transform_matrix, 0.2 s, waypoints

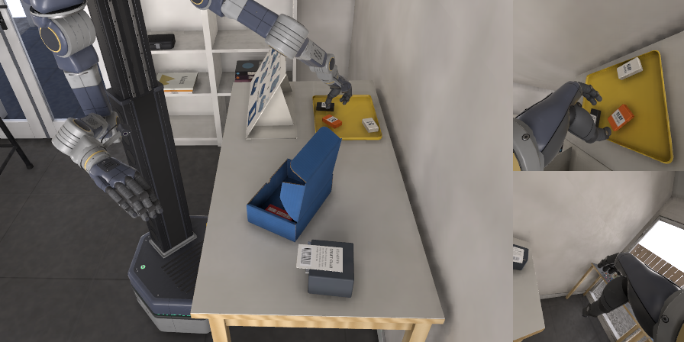R 501 -290 1110, 58 7 -81, 81 11 58, 88, tips 15 -5 125, 21 98 126, 4 98 125, -12 99 122, -28 99 105. L 281 584 896, -24 0 -97, -15 -99 4, 57, tips 15 -11 124, 23 -83 125, 6 -83 125, -10 -40 66, -21 -39 59. Base. Camera 1172 -515 1768, -60 47 -65, 65 76 -5
right matrix: -0.127 0.808 0.575 0.501 0.992 0.107 0.068 -0.290 -0.007 0.579 -0.815 1.110; gripper: 0.088; thumb: 0.015 -0.005 0.125; index: 0.021 0.098 0.126; middle: 0.004 0.098 0.125; ring: -0.012 0.099 0.122; little: -0.028 0.099 0.105
left matrix: 0.959 -0.148 -0.244 0.281 -0.153 -0.988 0.000 0.584 -0.241 0.037 -0.970 0.896; gripper: 0.057; thumb: 0.015 -0.011 0.124; index: 0.023 -0.083 0.125; middle: 0.006 -0.083 0.125; ring: -0.010 -0.040 0.066; little: -0.021 -0.039 0.059
base: 0.000 0.000 0.000

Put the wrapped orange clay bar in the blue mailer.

left matrix: 0.976 -0.099 -0.196 0.280 -0.107 -0.994 -0.030 0.582 -0.192 0.050 -0.980 0.880; gripper: 0.056; index: 0.024 -0.083 0.125; middle: 0.007 -0.082 0.125; ring: -0.010 -0.040 0.067
